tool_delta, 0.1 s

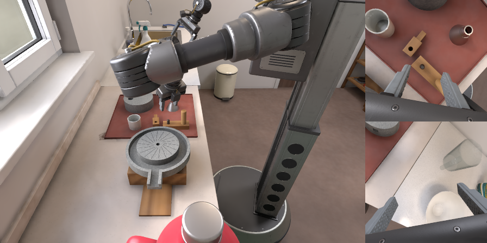R -13 398 1235, -54 84 3, -64 -43 64, 110. L -57 528 782, -16 94 29, 84 -3 55, 56. Base. Camera 659, 0 62 79, 100 0 0

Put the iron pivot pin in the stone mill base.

R534503543504496485500 L489495522505496497500 B500500500
